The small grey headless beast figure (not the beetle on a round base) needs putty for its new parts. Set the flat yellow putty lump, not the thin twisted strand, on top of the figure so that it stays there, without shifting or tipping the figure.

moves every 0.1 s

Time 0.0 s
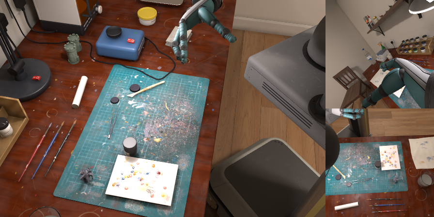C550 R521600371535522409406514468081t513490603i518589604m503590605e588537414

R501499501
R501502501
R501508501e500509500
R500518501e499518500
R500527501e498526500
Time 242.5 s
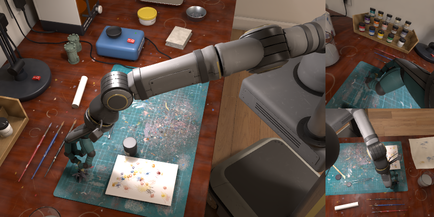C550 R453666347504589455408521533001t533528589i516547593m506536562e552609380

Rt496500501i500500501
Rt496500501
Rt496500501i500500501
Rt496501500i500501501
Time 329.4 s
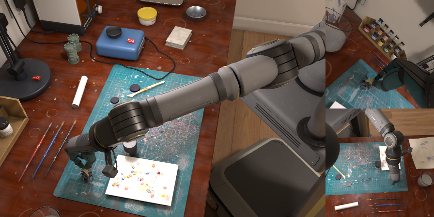C550 R454664345492600498404492528000t513531605i514544605m506536561e556613373

R501500501
R501501501
hold
R501501501
hold
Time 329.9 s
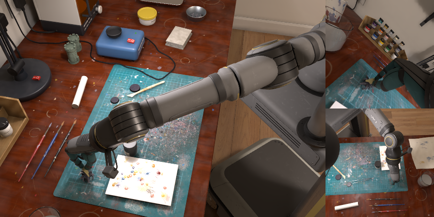C550 R454664345492600498404492528000t513531605i514544605m506536561e556613373

R501501502
hold
hold
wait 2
R500499501
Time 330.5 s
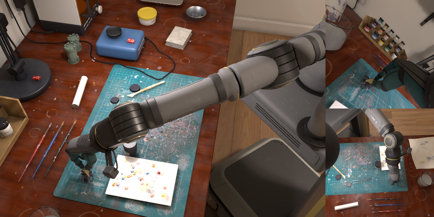C550 R454665345492600498404492528000t513531605i514544605m506536561e556613372

R499498501t500499500i500502500m500500501
Rt500498500i499505500
Ri499506500
R500499502
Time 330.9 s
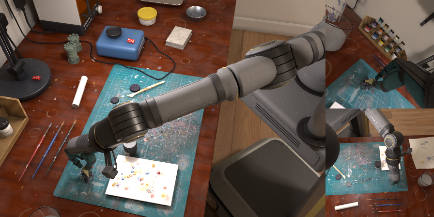C550 R453664345492600498404492528000t513529605i513548605m506536562e555614373

Rt500499500
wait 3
R501500501
hold
R500501501
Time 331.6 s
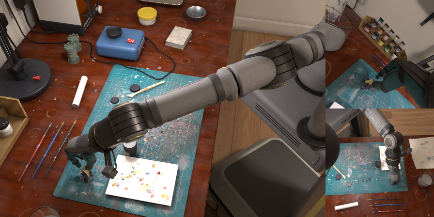C550 R453665345492600498404492528003t512528605i513550605m506536562e555614373

hold
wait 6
R501500501
hold
hold
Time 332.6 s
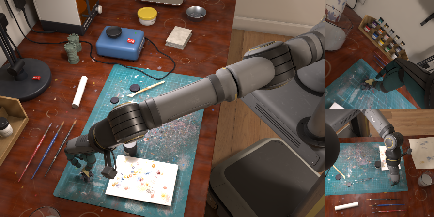C550 R453665345492600498404492528003t512528605i513550605m506536562e555614374

R501500501
hold
hold
hold
hold
R501500501
hold
R501501501
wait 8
Rt501499500
hold
hold
hold
hold
Rt500498501
hold
hold
R500500501
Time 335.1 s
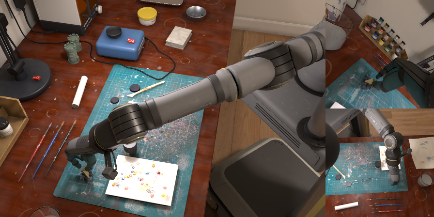C550 R453665345492600498404492528002t513529605i513550605m506536562e555615374

hold
hold
Rt500498500
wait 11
Rt500498501
hold
R501500501501501501500
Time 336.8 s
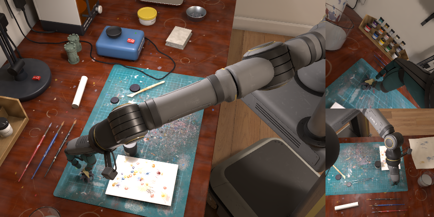C550 R453665345492600498404492528003t513528605i513550605m506536562e554615374

R501500501502501502500
R501500500504500503500
R501500500506500504500
R502500500507500505500
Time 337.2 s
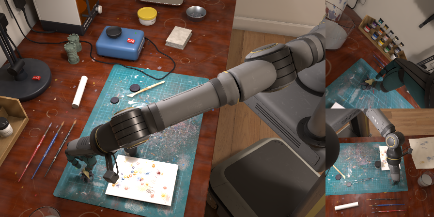C550 R453665345489599503405488528003t513528605i513550605m506536562e555615373

R502500499509500506500
R502500499509500506500
R502500499509500506500
R502500499507500505500
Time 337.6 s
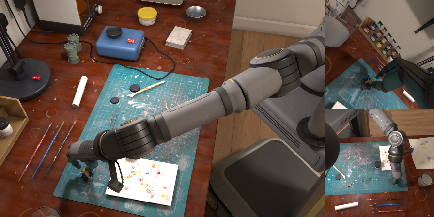C550 R454665345483598512406480526002t512529605i513550605m506536562e557616370

R501500500505500504500
R501500501
R501500501502500501500t501497500
hold
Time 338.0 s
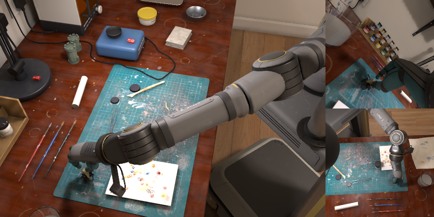C550 R454665344480597516406477525002t513529604i513550605m506536562e558617369

hold
hold
hold
R500500502498500500500
R500500503495500499500
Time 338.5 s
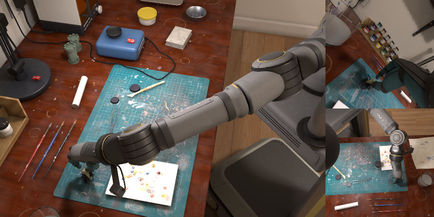C550 R454665345480597516406477526003t513528604i513550605m506536562e558617369

R500500503492500499500t500498501
R500500504489500498500
R500500504487500498500
R500501505486500497500
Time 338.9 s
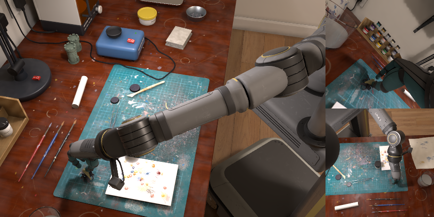C550 R453665345482598506406481528003t513528605i513550605m506536562e559613368

R500501504487500497500t499498500
R500501504488500497500e500490502
R500501503490500498500
R500500503493500499500
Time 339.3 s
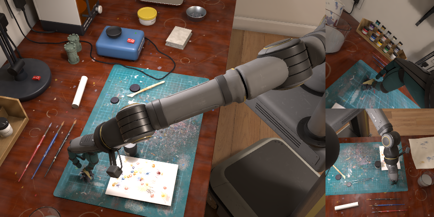C550 R454665345485599493405488530003t513528604i513550605m506536562e560608368

hold
R500500502498500500500
hold
hold
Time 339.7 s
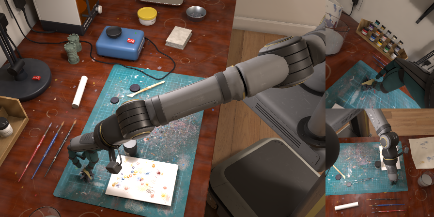C550 R453665345485598489405489530003t513528604i513550605m506536562e560607368

hold
Rt499499501
R500499501
R500498501
